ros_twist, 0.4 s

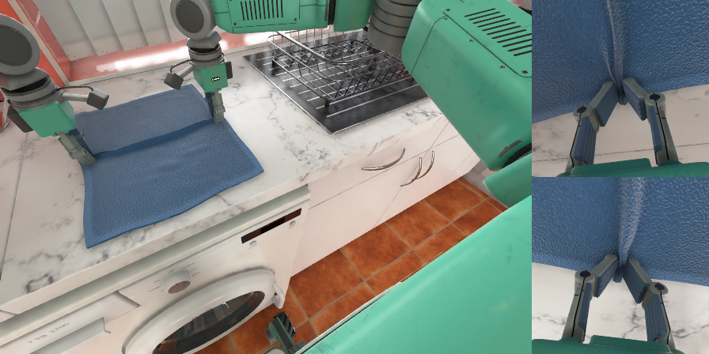R 598 -168 924, 1 0 -100, 100 3 1, 8. L 590 119 924, 0 0 -100, -100 -3 0, 7. Base. Camera 112 -38 1259, 57 -32 -76, -48 -88 0

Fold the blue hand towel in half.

right_twist: {linear: {x: 0.017, y: -0.008, z: 0.154}, angular: {x: 0.00, y: 0.00, z: -0.01}}
right_gripper: {position: 0.007}
left_twist: {linear: {x: 0.019, y: -0.008, z: 0.154}, angular: {x: 0.00, y: 0.00, z: -0.02}}
left_gripper: {position: 0.004}
cmd_vel: {linear: {x: 0.000, y: 0.000}, angular: {z: 0.000}}
